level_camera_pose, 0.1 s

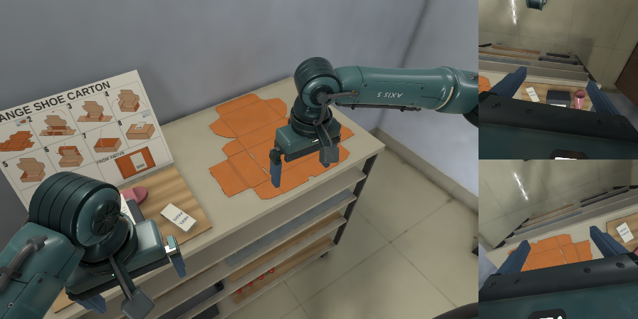R 109 464 393, 0 100 0, -91 0 -41, 110. L -165 439 157, 0 100 0, -91 0 -42, 110. Base. Camera 696, -3 73 68, 100 4 0
R527616348500600500409500459110 L459610289500600500409500458110 B500500500

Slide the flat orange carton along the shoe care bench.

B520470508
